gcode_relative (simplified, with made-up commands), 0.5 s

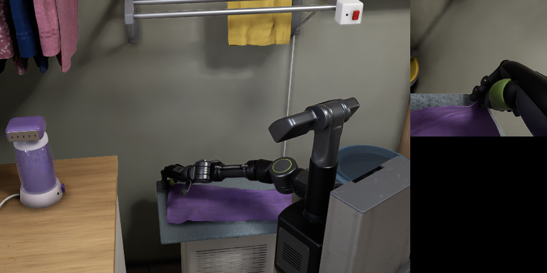R 749 8 50, 38 10 -92, 89 22 40, 0, tips 3 50 108, 23 45 107, 9 56 116, -12 48 55, -26 46 51. Camera -578 814 1149, 70 -52 -50, -60 -80 -1

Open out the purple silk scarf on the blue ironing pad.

G91 G1 X0.5 Y-0.5 Z-0.1 A0.1 B-0.4 C0.0 S0.0
